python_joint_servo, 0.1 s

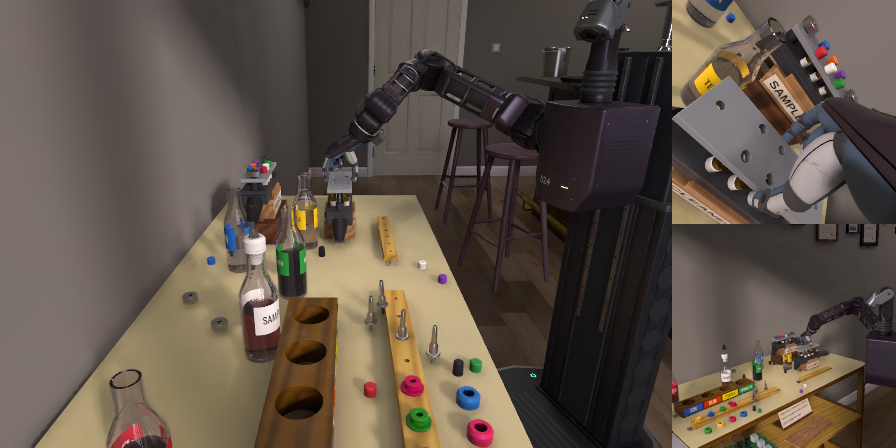R joints 128 43 -133 103 73 -68 74, 551 -253 944, -6 -20 -98, 95 -30 0, 37, tips 12 5 104, 13 71 106, 6 37 53, -9 35 48, -18 35 43. Torso joints 550. Base. Camera 870 830 1245, -26 -90 -35, -96 28 -1
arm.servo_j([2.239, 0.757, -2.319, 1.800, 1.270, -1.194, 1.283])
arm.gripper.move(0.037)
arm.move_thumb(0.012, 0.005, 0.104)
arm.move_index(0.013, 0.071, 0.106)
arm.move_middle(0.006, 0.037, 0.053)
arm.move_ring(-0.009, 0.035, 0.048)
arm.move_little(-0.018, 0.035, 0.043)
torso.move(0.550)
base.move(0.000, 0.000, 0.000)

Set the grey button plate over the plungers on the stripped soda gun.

arm.servo_j([2.236, 0.756, -2.325, 1.817, 1.235, -1.196, 1.314])
arm.gripper.move(0.022)
arm.move_thumb(0.012, 0.014, 0.104)
arm.move_index(0.013, 0.063, 0.105)
arm.move_ring(-0.009, 0.035, 0.049)
